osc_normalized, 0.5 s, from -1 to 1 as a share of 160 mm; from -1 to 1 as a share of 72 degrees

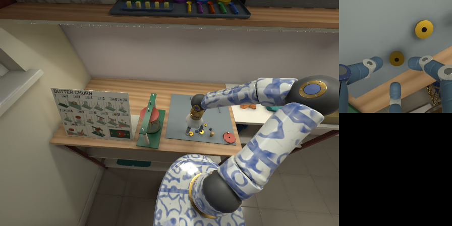R 378 52 64, 0 0 -100, -92 -39 0, 42, tips 0 -29 147, 25 15 147, -25 14 147. Base. Camera 13 156 737, 58 4 -81, 7 -100 0

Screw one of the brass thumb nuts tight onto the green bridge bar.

[-0.004, -0.015, -0.014, 0.001, 0.005, 0.016, 0.41, 0.000, 0.000, 0.000, 0.000, 0.000, 0.000, 0.000, 0.000, 0.000, 0.000, 0.000, 0.000]
